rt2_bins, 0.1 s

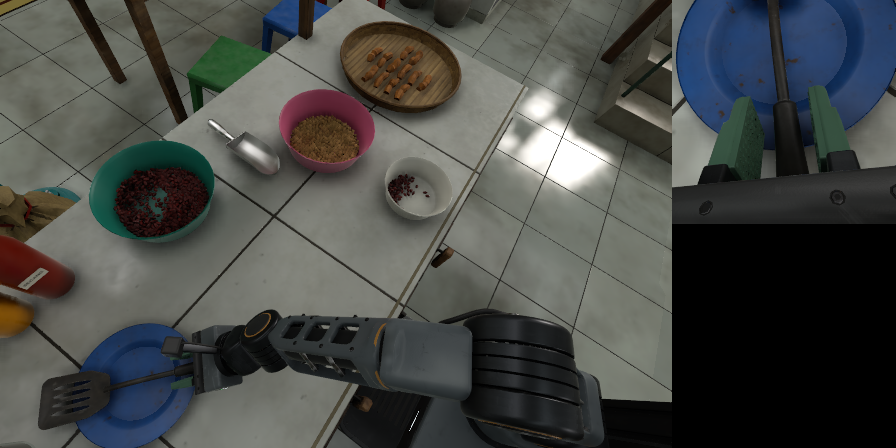R 598 295 44, 55 62 -57, 74 -67 -1, 35. Camera 436 210 696, 15 -43 -89, -82 -56 13

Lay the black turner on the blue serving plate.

0 128 127 131 128 128 128 143
